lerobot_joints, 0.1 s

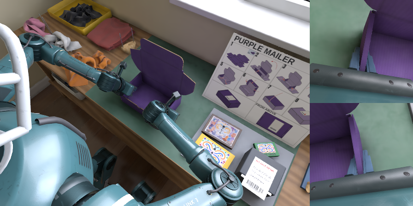R joints 59 28 -86 106 -153 80 -100, 486 -65 748, 57 2 -82, 3 -100 0, 9. L joints 71 43 -102 114 30 -70 89, 479 160 747, 57 2 -82, 3 -100 -1, 10. Torso joints 313. Base. Camera 147 -280 1480, 38 35 -85, 63 -78 -4
{"right_j1.pos": 58.7, "right_j2.pos": 28.1, "right_j3.pos": -86.3, "right_j4.pos": 106.3, "right_j5.pos": -153.5, "right_j6.pos": 79.7, "right_j7.pos": -99.6, "right_grip.pos": 8, "left_j1.pos": 71.2, "left_j2.pos": 43.3, "left_j3.pos": -101.9, "left_j4.pos": 114.0, "left_j5.pos": 30.4, "left_j6.pos": -69.7, "left_j7.pos": 88.7, "left_grip.pos": 9, "t1.pos": 313.2, "forward.pos": 0.0, "left.pos": 0.0, "turn_left.pos": 0.0}

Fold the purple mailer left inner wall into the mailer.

{"right_j1.pos": 57.4, "right_j2.pos": 28.3, "right_j3.pos": -87.8, "right_j4.pos": 105.7, "right_j5.pos": -157.0, "right_j6.pos": 78.2, "right_j7.pos": -98.4, "right_grip.pos": 0, "left_j1.pos": 69.1, "left_j2.pos": 42.3, "left_j3.pos": -103.2, "left_j4.pos": 111.9, "left_j5.pos": 25.9, "left_j6.pos": -68.1, "left_j7.pos": 90.3, "left_grip.pos": 23, "t1.pos": 310.5, "forward.pos": 0.1, "left.pos": 0.0, "turn_left.pos": 0.0}
